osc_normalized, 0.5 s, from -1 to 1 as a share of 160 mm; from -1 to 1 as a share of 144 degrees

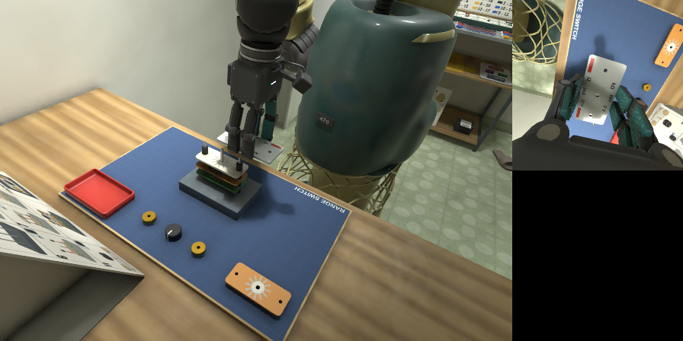R 572 44 967, 0 0 -100, 98 20 0, 55. Camera 927 346 1291, -59 -47 -65, -68 73 10

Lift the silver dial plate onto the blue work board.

[-0.306, 0.484, -0.307, 0.000, 0.000, 0.000, 0.19]
